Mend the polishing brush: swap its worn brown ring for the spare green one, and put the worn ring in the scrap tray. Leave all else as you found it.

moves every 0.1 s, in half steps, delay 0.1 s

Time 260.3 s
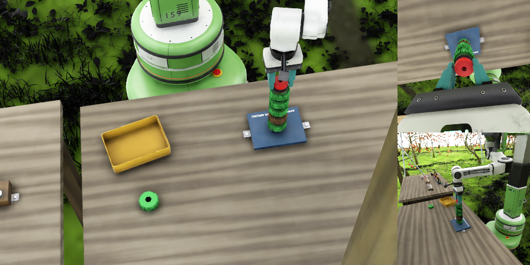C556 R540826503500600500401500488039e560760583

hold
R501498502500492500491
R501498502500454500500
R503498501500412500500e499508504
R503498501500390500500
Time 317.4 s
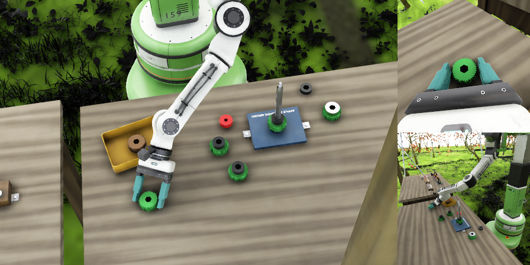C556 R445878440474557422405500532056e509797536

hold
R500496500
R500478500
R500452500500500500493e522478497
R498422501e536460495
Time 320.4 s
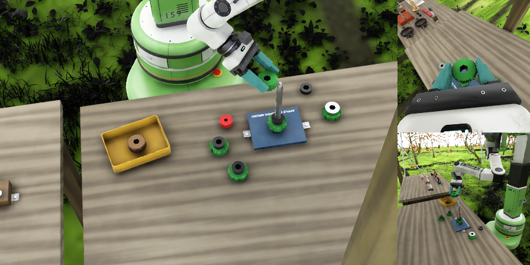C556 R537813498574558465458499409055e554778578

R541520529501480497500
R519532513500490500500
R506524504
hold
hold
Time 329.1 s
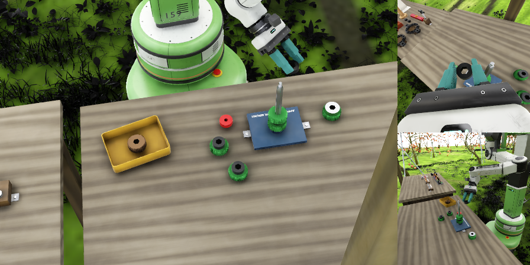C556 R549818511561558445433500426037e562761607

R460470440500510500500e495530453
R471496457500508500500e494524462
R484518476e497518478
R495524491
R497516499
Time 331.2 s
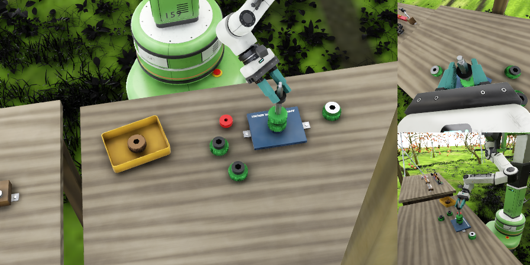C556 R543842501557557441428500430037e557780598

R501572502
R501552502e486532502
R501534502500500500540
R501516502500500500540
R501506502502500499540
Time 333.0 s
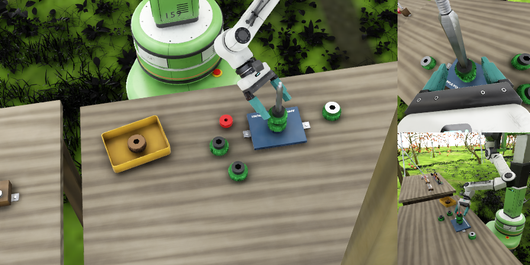C556 R538855506557557441428500430080e553789601

R411512518500508500500
R407520479500512500500e471544457
R404526451500516500500e463548438
R405526440500518500500e461544431
R406526438500518500500e458540429
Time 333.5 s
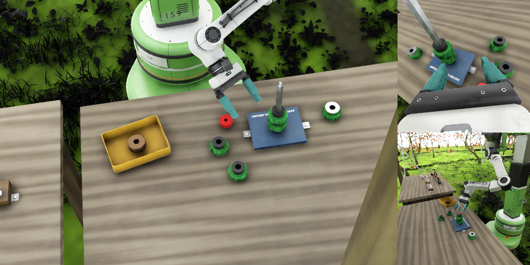C556 R514860503551557436422500438080e545800590

R411524440500518500500e456534436
R430520453500514500500e463524451
R452514467500510500500e474516466
R476506485500506500500
R492500496
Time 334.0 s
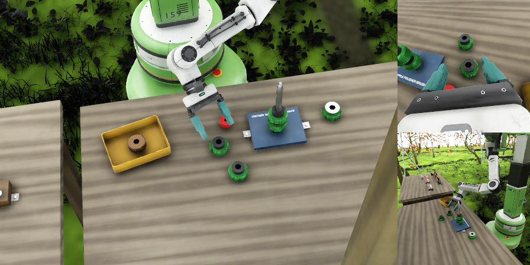C556 R495865491542557430414500448080e536806578

hold
R500500500
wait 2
R504514492
R510532484
R513542481
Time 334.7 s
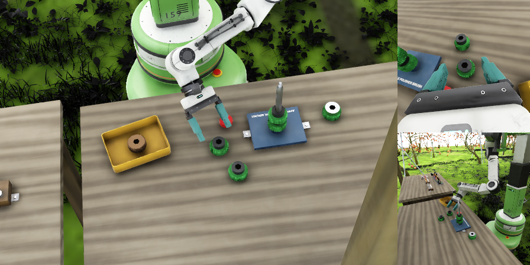C556 R495868489542557430414500449080e536807577

R511544482
R508540485
R507530489
R504516494
hold
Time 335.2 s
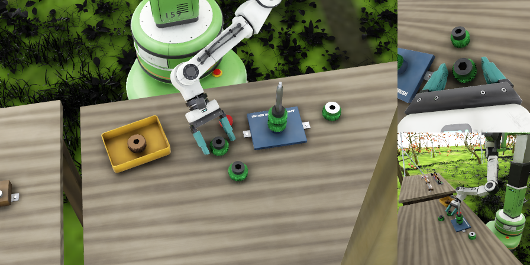C556 R498877485542557430414500449080e533809576

hold
hold
hold
R500498500500500500469
hold
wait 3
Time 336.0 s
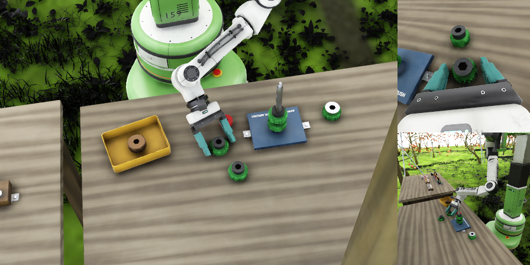C556 R498878485542557430414500449067e533809576

hold
hold
hold
R500492500500500500492
R498476501
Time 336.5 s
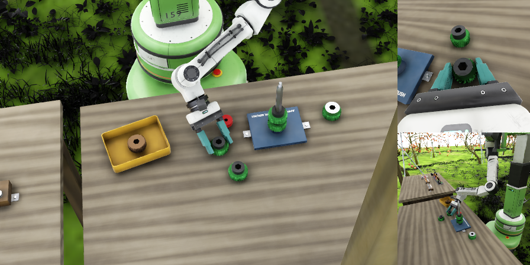C556 R498877485542557430414500449055e533809576

R500454500
R500432500e520480504
R500420500
R501416502
R504416501
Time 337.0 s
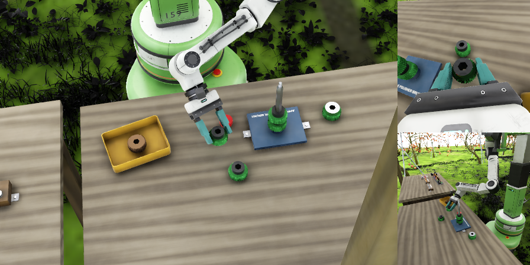C556 R498860485542558430414500449055e538803576

R507416502
R514418504500498500500
R523420507500496500500e524470509
R533422510500494500500e526470515
R540428514500494500500e528468521
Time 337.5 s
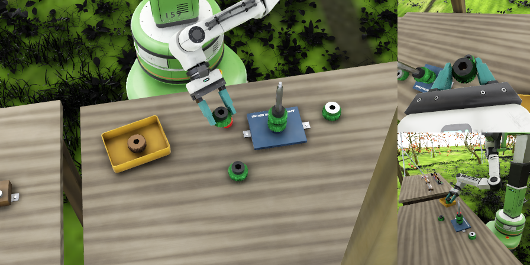C556 R503838487544558431415500447055e545794577

R550436518500492500500
R559442519499492498500
R564448522499490498500
R569456524500490500500
R571462525500490500500
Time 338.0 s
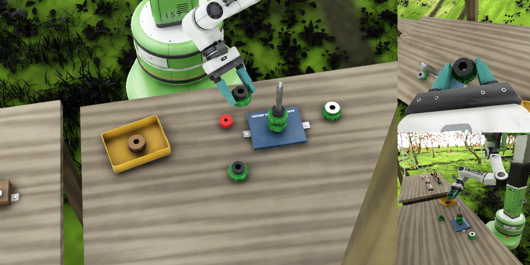C556 R519823492549557435420500440055e553784586

R573464525500490500500
R573464523500488500500
R573464525500488500500e517474553
R564474523500490500500
R552492519500492500500
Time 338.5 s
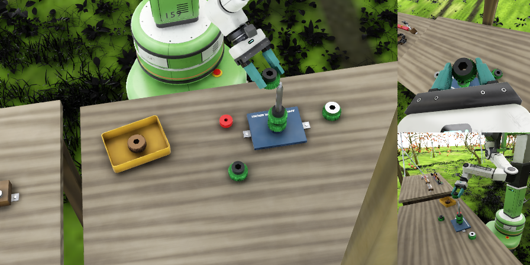C556 R538814499555558440426500433055e558776599

R535510512
R519522507499498498500
R507522502
R500512500
hold
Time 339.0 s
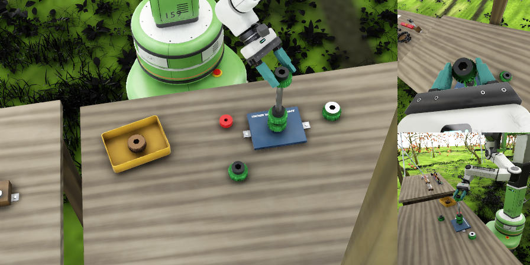C556 R543818501557557441428501431055e558777603

R498500501
hold
R500504500
R500512500
R499518503
R499518503
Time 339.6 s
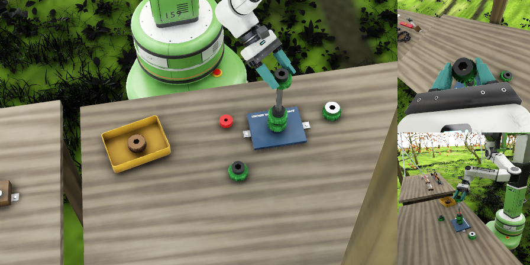C556 R543820501557557441428501431055e558778604

R500518500
R500520500
R500520500499500503500
R500520500
R500522500
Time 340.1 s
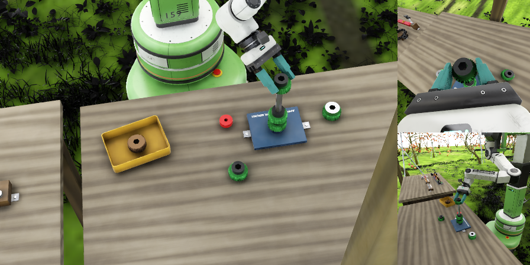C556 R543826501556557440428499431055e557781604

R503526501
R501526502
R501528502
R503540501
R503556501e484532503
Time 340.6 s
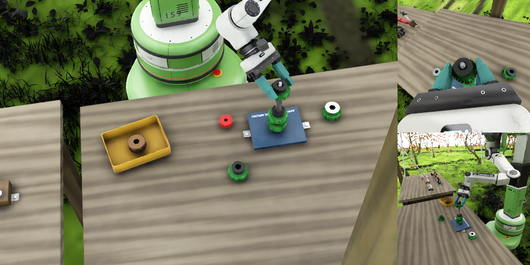C556 R543834501556557440427499431055e555785605

R503568501e480540504
R503572501
R503560501
R503542501
R501526502500498500525
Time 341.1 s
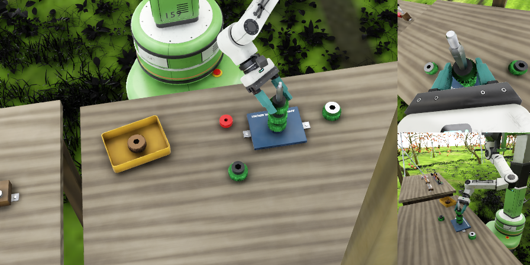C556 R543850501556557440427499431055e551793605

hold
R503502501502500499500
hold
hold
hold
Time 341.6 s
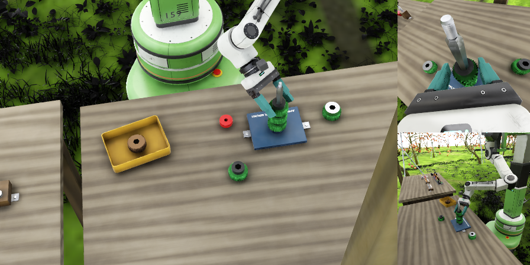C556 R543852501557558441428500431074e551793605

hold
hold
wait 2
R485500513
R471500528
R451500545
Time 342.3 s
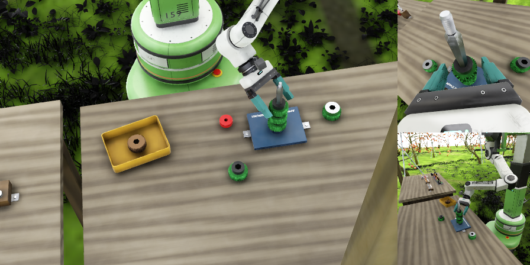C556 R540852504556558441428500431080e550794607

R435502552
R422508533500504500500e479532507
R418516501500508500500e473540481
R419522469500510500500e470544453
R423526445500510500500e467542435
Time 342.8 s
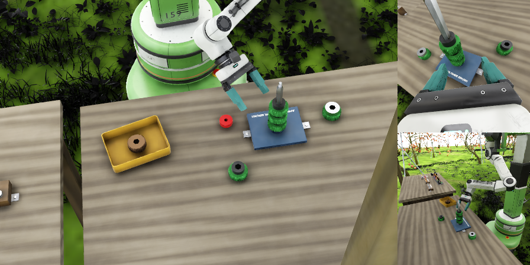C556 R520855508553558438424500435080e545802605

R436526426500512500500e467536429
R450526417500512500500
R469526409500512500500
R481524403498512501500
R493520401498510501500
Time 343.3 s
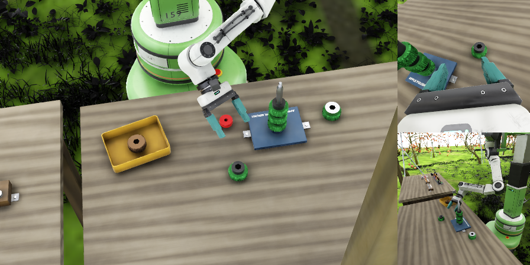C556 R508862485547557433418500443080e537809585

R500518408500510500500e478502440
R502512428500508500500
R504506453
R503502476498504501500
hold
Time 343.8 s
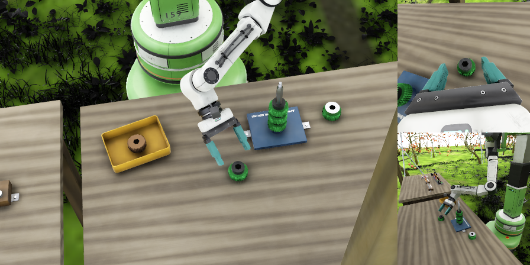C556 R508865469543557430415500447080e532809574

hold
hold
hold
R506514492
R510532484
R513542481
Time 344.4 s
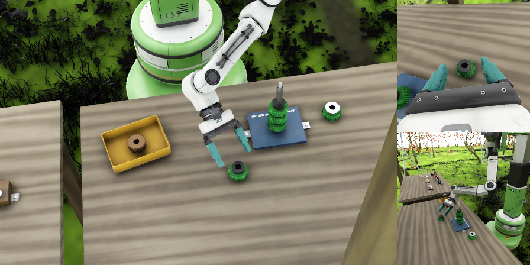C556 R509867467543557430415500448080e532809573

R513544481
R510540484
R505530490
R503516495
hold
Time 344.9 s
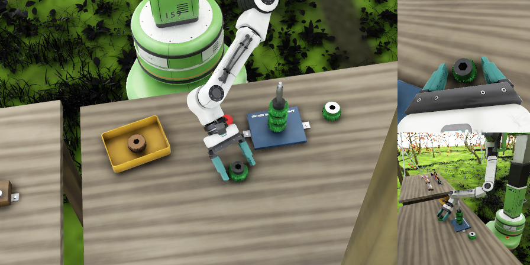C556 R512877463543557430415500448080e528811571

hold
R500498500
hold
hold
hold
R500500500500500500469
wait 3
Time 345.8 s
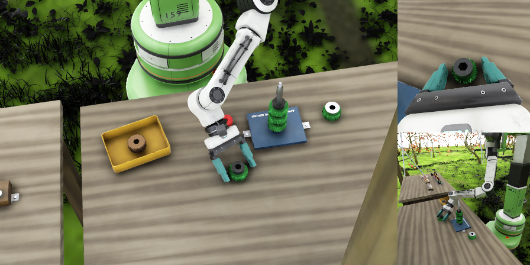C556 R512878463543557430415500448073e528811571

hold
hold
hold
hold
R500496500500500500492
R500482500
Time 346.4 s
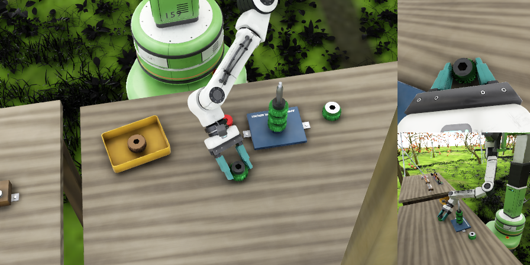C556 R512878463543557430415500448055e528811571

R500464500
R500442500
R500424500
R501416502
R501414502e523472499
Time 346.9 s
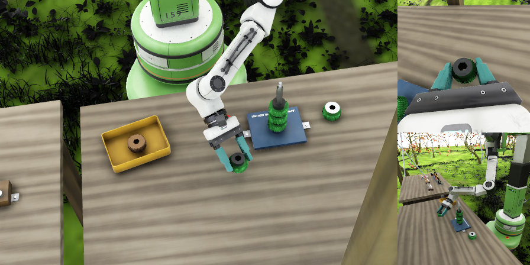C556 R512862463542557430415499448055e534805571

R505414503500498500500e523472501
R509416508e526470502
R514418517500498500500e528470508
R518420524500496500500
R527426531500494500500
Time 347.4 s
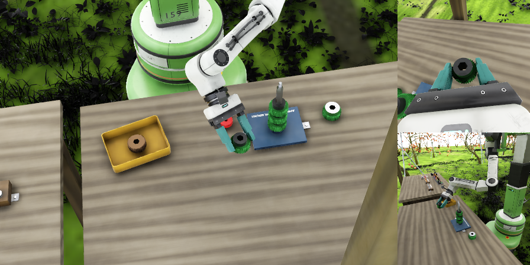C556 R514839467544557431416499446055e541797573

R533432538499494498500
R537440545499494498500
R541448550502492499500
R547454554500490500500
R548458558500490500500
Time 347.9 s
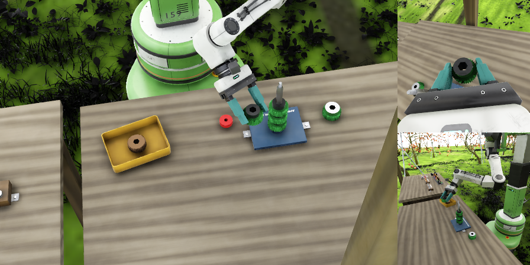C556 R525824479549557434419500441055e550790583

R549462560500490500500
R549464560500492500500e518484563
R551466559500492500500
R548468558500490500500
R541482550500492500500
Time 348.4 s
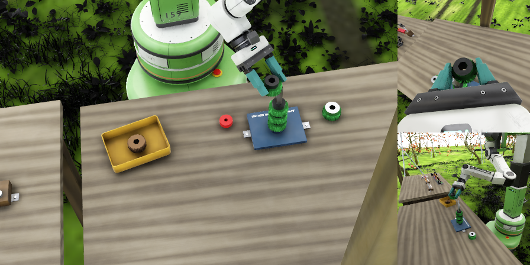C556 R538814495554557438425500434055e555785600

R531502538500494500500
R517518522
R507526508
R503518503
hold
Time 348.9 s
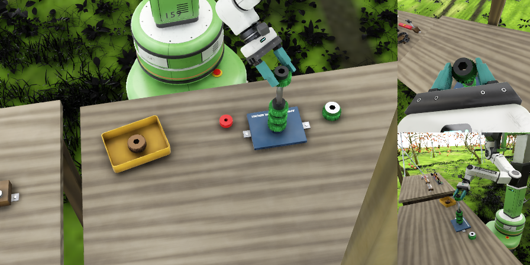C556 R543818501555557440426500432055e555785607

R500500500
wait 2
R498506501
R498516501
R500520500
R500520500
